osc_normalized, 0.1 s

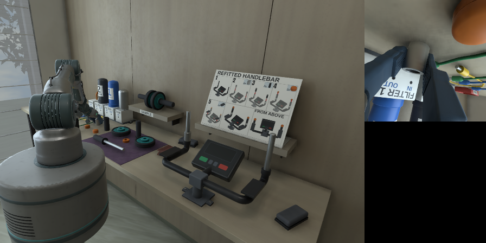R 766 417 21, 68 9 -72, -12 99 0, 33. Base. Camera -540 -624 579, 91 26 -32, 29 -96 4

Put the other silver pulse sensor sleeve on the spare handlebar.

[0.001, -0.005, 0.001, 0.000, 0.000, 0.000, 0.98, 0.000, 0.000, 0.000]
